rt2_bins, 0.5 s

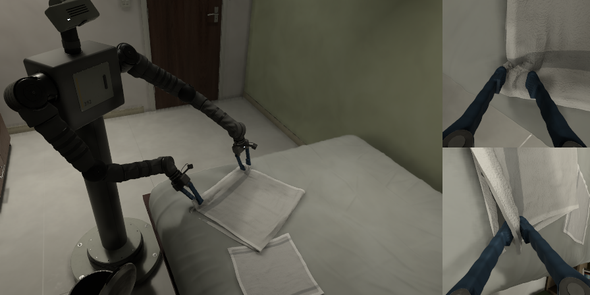R 520 140 616, 72 9 -69, 70 -12 71, 2. L 592 536 609, 24 13 -96, -23 -96 -19, 36. Camera 1096 -800 1717, -37 73 -57, 88 47 4

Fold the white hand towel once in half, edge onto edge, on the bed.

0 129 118 123 128 128 128 255 128 129 159 128 128 128 182
